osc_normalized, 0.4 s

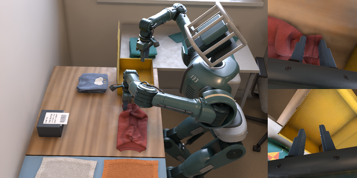R 328 -291 179, -1 0 -100, 59 81 -1, 31. L 434 -63 24, 11 0 -99, -2 -100 0, 28. Base. Camera 432 1168 1220, -3 -75 -66, -100 1 3

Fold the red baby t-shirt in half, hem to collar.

[0.000, 0.000, 0.000, 0.000, 0.000, 0.000, 0.44, 0.000, 0.000, -0.017, 0.000, 0.000, 0.000, 0.48, 0.000, 0.000, 0.000]
